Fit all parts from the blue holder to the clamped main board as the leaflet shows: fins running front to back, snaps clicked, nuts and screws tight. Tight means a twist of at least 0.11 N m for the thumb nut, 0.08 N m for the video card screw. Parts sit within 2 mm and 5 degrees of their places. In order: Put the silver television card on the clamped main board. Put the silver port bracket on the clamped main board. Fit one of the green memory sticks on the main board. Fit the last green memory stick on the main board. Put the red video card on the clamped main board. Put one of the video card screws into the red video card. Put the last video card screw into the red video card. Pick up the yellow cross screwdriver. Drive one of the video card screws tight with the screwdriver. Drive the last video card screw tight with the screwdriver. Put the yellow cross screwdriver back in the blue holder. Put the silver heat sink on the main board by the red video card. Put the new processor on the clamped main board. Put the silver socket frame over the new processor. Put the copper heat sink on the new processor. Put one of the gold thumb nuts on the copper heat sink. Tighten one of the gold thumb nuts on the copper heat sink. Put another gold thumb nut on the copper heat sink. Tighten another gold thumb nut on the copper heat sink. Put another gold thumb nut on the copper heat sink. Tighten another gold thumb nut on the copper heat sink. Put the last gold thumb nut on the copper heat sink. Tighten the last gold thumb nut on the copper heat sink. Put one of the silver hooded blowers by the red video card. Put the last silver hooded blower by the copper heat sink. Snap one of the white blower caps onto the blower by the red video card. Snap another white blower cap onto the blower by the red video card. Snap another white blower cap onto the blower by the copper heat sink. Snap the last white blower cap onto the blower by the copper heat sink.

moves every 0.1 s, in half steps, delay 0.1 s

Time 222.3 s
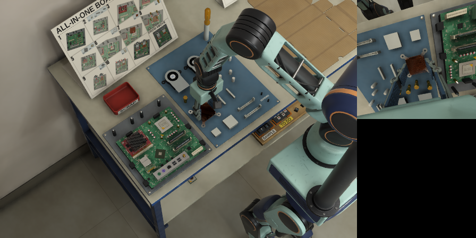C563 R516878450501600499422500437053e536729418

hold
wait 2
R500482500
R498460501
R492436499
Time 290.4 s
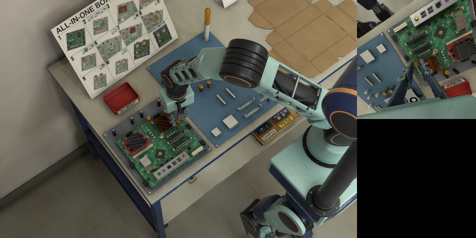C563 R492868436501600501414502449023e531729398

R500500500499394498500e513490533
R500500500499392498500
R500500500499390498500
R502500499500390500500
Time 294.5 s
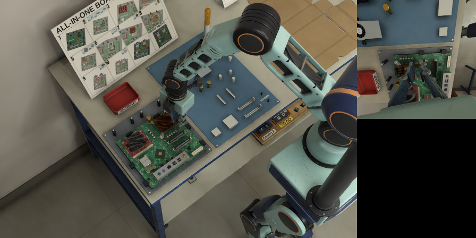C563 R493868436501600500569499428014e539726418

R498498504501608502500
R498498504503610500500
R499498506503608500500
R499498506503610500500
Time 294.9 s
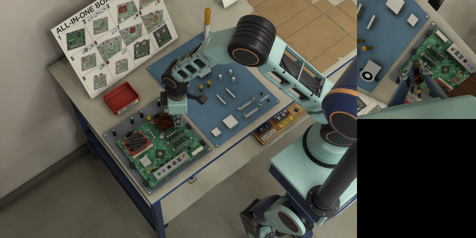C563 R493868436501600500494500400014e535727410

R499498506504606502500e483508452
R499498506504608502500
R498498507503610500500
R498498507503610500500
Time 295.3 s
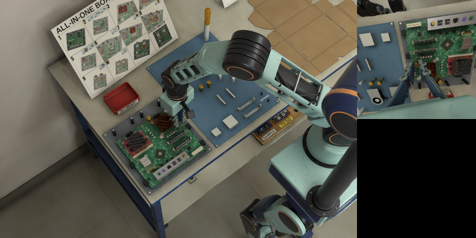C563 R493868435501600500423501437014e532728401

R498498507504608502500
R498498507504608502500
R498496507504608502500e485518454
R498496507502610503500
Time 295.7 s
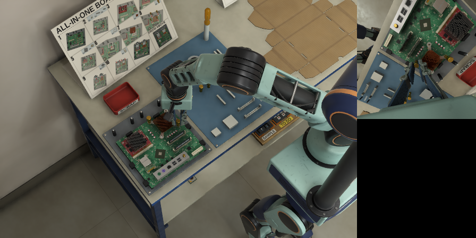C563 R493868435501600500401501515014e529731393

R498496507504608502500
R498496507504608502500
R498496507504608502500e488526459
R498496507502608503500
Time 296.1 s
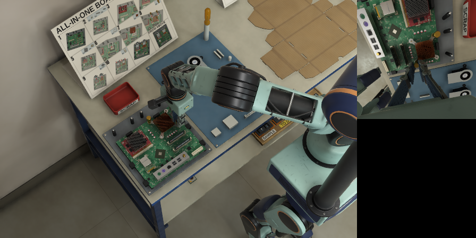C563 R493868435501600500445501584014e526736384

R498496507502608503500
R498496507504608502500e489528460
R498496507504600502500
R498496507504564502500
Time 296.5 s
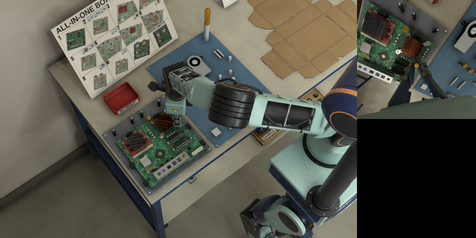C563 R493868435501600499524500597014e523742376

R496496508503514500510
R496496508502458499508
R499496506502412499500
R504502499500392497500e511474527
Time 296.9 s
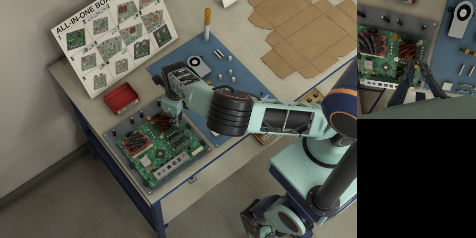C563 R492868436501600501538499592022e523743375

R504502499500392497500
R501500502499392498500e510476533
R501500502499390498500
R501500502499390498500
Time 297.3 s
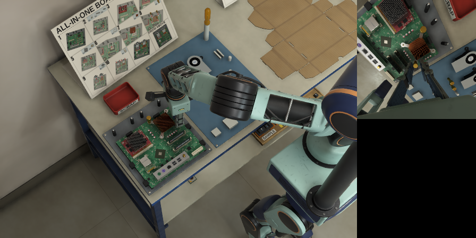C563 R492868436501600501458500591023e525737382

R501500502499392498500
R500500500499392498500
R502500499499392498500
R500500500499392498500e513486533
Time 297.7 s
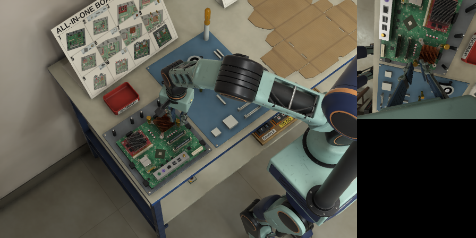C563 R492868436501600501405501530023e528732391

R500500500499390498500
R499500498500390497500
R500500500499394498500
R499500498499392498500
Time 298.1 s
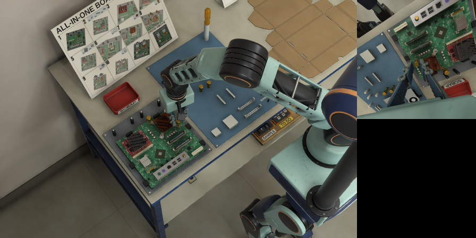C563 R492868436501600501414502449023e531729398

R500500500499390498500
R500500497500390500500
R502500499500394500500
R502500499499392498500
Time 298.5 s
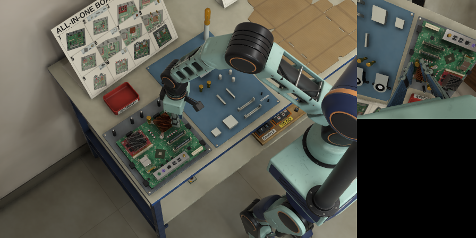C563 R492868436501600501479501402023e535727407

R500500500499392498500e512498536
R500500500499392498500
R499500498499392498500
R500500500499390498500
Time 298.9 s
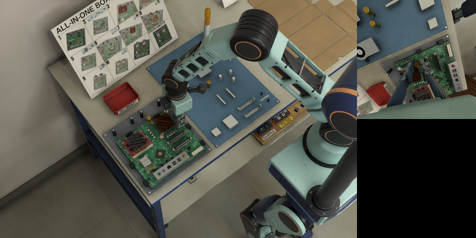C563 R492868436501600501558500418023e538726415

R500500500500390500500
R502500499500390500500
R500500497499394498500e516504533
R500500497499392498500
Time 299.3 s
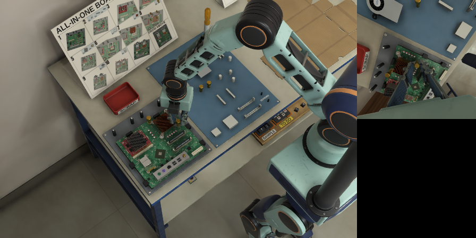C563 R492868436501600501599499489023e541727424

R500500500499392498500
R501502502497392500500
R500502500498394501500e515510536
R502500499498394501500
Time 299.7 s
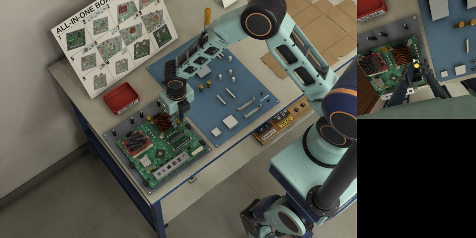C563 R492868436501600501575498566023e545729433

R502500496500400500500
R500500500500436500500
hold
hold
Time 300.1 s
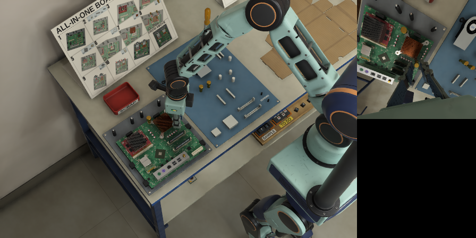C563 R492868436501600501516499599023e548731439

R500500500500502500477
hold
hold
hold
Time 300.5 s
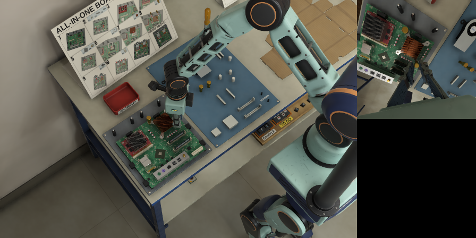C563 R492868436501600501516499599015e548731439

hold
hold
hold
hold
R500500500500544500500
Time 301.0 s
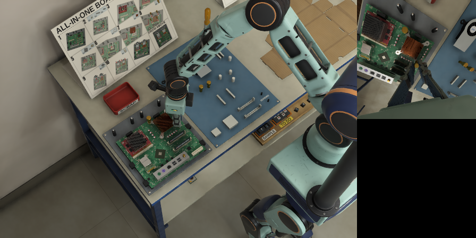C563 R492868436501600501516499599014e548731439

R500500500500588500500
R500500500500602500500
R500500500500602500500
R500500500500602500500
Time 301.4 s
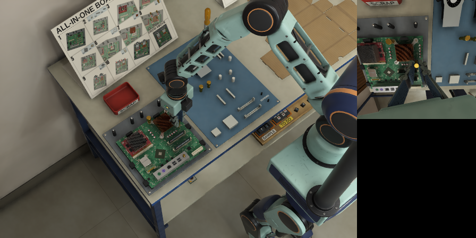C563 R492868436501600501571499571014e546729434

R500500500502602499500e481490456
R500500500503604500500
R498500501503604500500
R498500501500602500500
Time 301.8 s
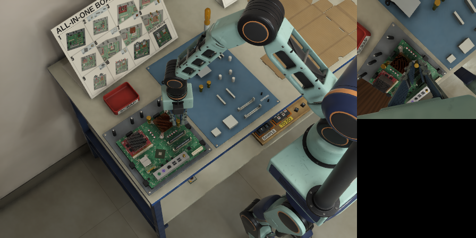C563 R493868436501600501600499500014e542727426

R498500501500604500500
R498500501503602500500
R497500502503604500500
R498500504501602502500
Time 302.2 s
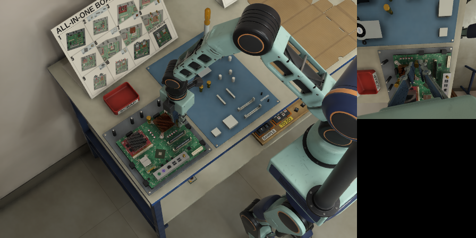C563 R493868436501600501570500428014e539726419

R498498504501602502500e484500459
R498498504501604502500
R498498504503602500500
R496498505503604500500
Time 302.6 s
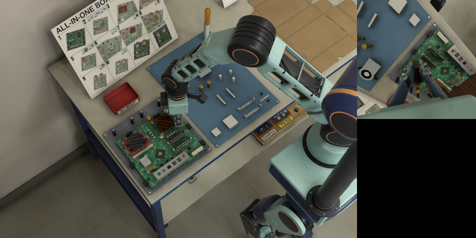C563 R493868435501600500498500400014e536727411

R496498505504602502500
R498498507504604502500
R498498507502602503500
R498498507502602503500e484512457
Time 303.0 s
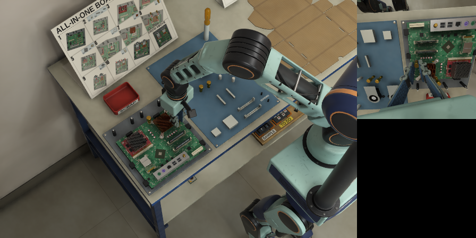C563 R493868435501600500428501431014e533728403

R498498507503602500500
R498498507503604500500
R498498507504606502500
R498498507504606502500
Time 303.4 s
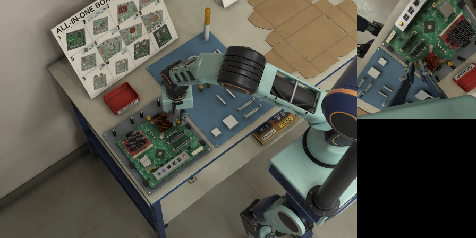C563 R493868435501600499400501503014e529731394

R499498508504602502500
R499498508504602502500
R499496508504602502500
R498496507504604502500e488524459
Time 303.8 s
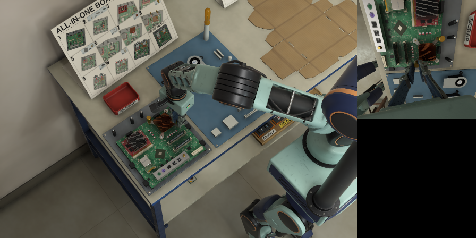C563 R493868435501600500432501573014e527735386

R499496508502600503500
R498496507504586502500
R498496507504570502500
R498496507503552500500
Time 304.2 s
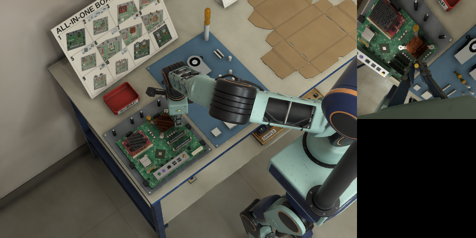C563 R493868435501600500496500600014e524739379

R498496507503534500500e496512485
R498496507503518500500
hold
hold
